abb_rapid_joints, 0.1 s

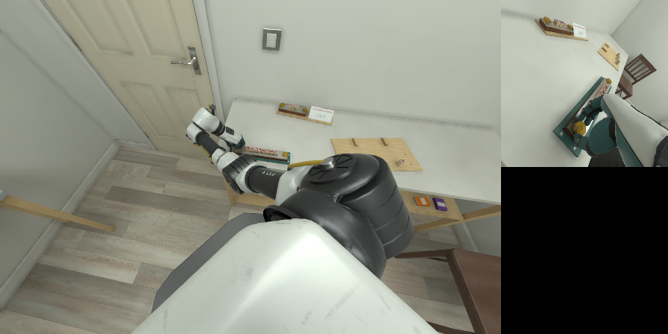R joints 38 3 47 -27 -107 124, 485 -352 44, 0 1 -100, -63 -77 -1, 23, tips 15 27 124, 24 66 125, 6 65 125, -10 43 56, -22 42 51. Torso joints 420. Base. Head -43 58. Camera 46 -50 708, 38 -35 -85, -68 -73 0
MoveAbsJ [38.1,2.6,46.9,-27.4,-107.0,124.3], vmax, fine, tool0;
g_MoveTo 23.1;
Set_thumb [15.4,27.4,124.2];
Set_index [23.8,66.4,125.0];
Set_middle [6.1,64.6,124.6];
Set_ring [-9.9,42.7,55.6];
Set_little [-21.9,42.0,50.7];
Set_torso [420.0];
Set_base [0.0,0.0,0.0];
Set_head [-42.8,58.3];

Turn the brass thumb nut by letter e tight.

MoveAbsJ [26.5,1.7,65.8,-35.0,-97.1,96.1], vmax, fine, tool0;
g_MoveTo 28.4;
Set_thumb [14.7,25.4,124.2];
Set_index [23.9,68.7,125.1];
Set_middle [6.1,67.1,124.5];
Set_ring [-10.1,42.5,55.8];
Set_little [-21.4,41.6,51.1];
Set_base [-0.1,-0.1,0.0];
